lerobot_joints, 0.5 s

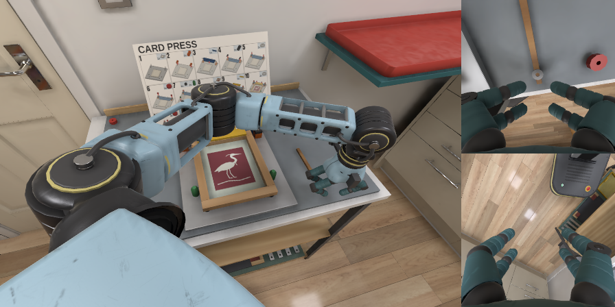R joints 143 91 -133 133 97 -98 -54, 336 -325 152, 0 1 -100, -13 99 1, 70, tips 19 -43 131, 19 43 131, -19 43 131, -19 -43 131. L joints 74 27 -80 90 -104 92 21, 489 78 47, 0 0 -100, 76 -65 0, 29, tips 19 23 109, 19 -23 109, -19 -23 109, -19 23 109. Torso joints 638. Base. Head 46 50. Camera 106 55 534, 44 47 -77, 72 -69 0
{"right_j1.pos": 143.2, "right_j2.pos": 90.9, "right_j3.pos": -132.8, "right_j4.pos": 133.3, "right_j5.pos": 96.9, "right_j6.pos": -97.9, "right_j7.pos": -54.1, "right_grip.pos": 63, "right_thumb_x.pos": 18.6, "right_thumb_y.pos": -43.0, "right_thumb_z.pos": 131.3, "right_index_x.pos": 18.6, "right_index_y.pos": 43.3, "right_index_z.pos": 131.0, "right_middle_x.pos": -18.6, "right_middle_y.pos": 43.3, "right_middle_z.pos": 131.0, "right_ring_x.pos": -18.6, "right_ring_y.pos": -43.3, "right_ring_z.pos": 131.0, "left_j1.pos": 74.4, "left_j2.pos": 26.6, "left_j3.pos": -80.1, "left_j4.pos": 90.1, "left_j5.pos": -104.1, "left_j6.pos": 92.5, "left_j7.pos": 21.2, "left_grip.pos": 26, "left_thumb_x.pos": 18.6, "left_thumb_y.pos": 22.8, "left_thumb_z.pos": 109.0, "left_index_x.pos": 18.6, "left_index_y.pos": -22.8, "left_index_z.pos": 109.0, "left_middle_x.pos": -18.6, "left_middle_y.pos": -23.1, "left_middle_z.pos": 109.0, "left_ring_x.pos": -18.6, "left_ring_y.pos": 23.0, "left_ring_z.pos": 109.3, "t1.pos": 638.0, "forward.pos": 0.0, "left.pos": 0.0, "turn_left.pos": 0.0, "pan.pos": 46.5, "tilt.pos": 49.9}

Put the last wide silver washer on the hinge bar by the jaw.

{"right_j1.pos": 143.2, "right_j2.pos": 90.9, "right_j3.pos": -132.8, "right_j4.pos": 133.3, "right_j5.pos": 96.9, "right_j6.pos": -97.9, "right_j7.pos": -54.1, "right_grip.pos": 63, "right_thumb_x.pos": 18.6, "right_thumb_y.pos": -43.2, "right_thumb_z.pos": 131.3, "right_index_x.pos": 18.6, "right_index_y.pos": 42.9, "right_index_z.pos": 130.7, "right_middle_x.pos": -18.6, "right_middle_y.pos": 42.9, "right_middle_z.pos": 130.7, "right_ring_x.pos": -18.6, "right_ring_y.pos": -42.8, "right_ring_z.pos": 130.7, "left_j1.pos": 73.0, "left_j2.pos": 26.6, "left_j3.pos": -80.9, "left_j4.pos": 89.7, "left_j5.pos": -105.3, "left_j6.pos": 90.9, "left_j7.pos": 22.1, "left_grip.pos": 27, "left_thumb_x.pos": 18.6, "left_thumb_y.pos": 23.5, "left_thumb_z.pos": 109.8, "left_index_x.pos": 18.6, "left_index_y.pos": -22.9, "left_index_z.pos": 108.9, "left_middle_x.pos": -18.6, "left_middle_y.pos": -23.2, "left_middle_z.pos": 108.9, "left_ring_x.pos": -18.6, "left_ring_y.pos": 22.6, "left_ring_z.pos": 109.2, "t1.pos": 638.1, "forward.pos": 0.0, "left.pos": 0.0, "turn_left.pos": 0.0, "pan.pos": 46.4, "tilt.pos": 49.9}
